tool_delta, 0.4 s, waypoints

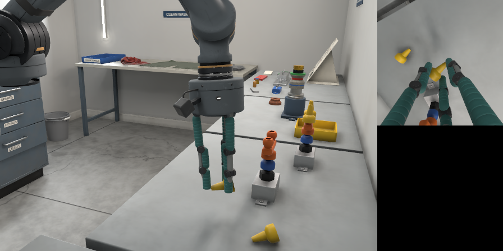R 64 297 590, 7 99 -10, -100 7 1, 36. Camera 369, 0 30 95, 100 -1 0

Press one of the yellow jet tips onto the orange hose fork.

R533541481465537422464
